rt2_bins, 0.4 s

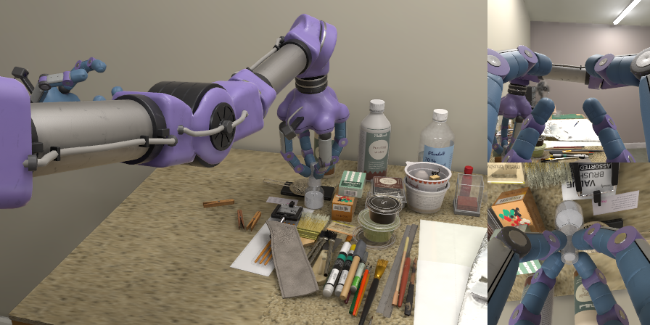R 822 -432 92, 17 -4 -99, 83 54 12, 17, tips 0 -16 180, 18 0 179, 0 20 180, -19 0 179. L 660 -54 288, -10 -82 57, -65 49 58, 56, tips 0 37 179, 38 0 179, 0 -38 179, -38 0 179. Camera -239 -602 601, 87 26 -42, 28 -96 -2

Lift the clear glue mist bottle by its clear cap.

0 118 130 158 132 127 130 253 128 129 128 126 128 127 128 127 127 130 128 127 128 128 128 128 128 128 183 128 128 128 128 128 128 128 128 128 128 128 128
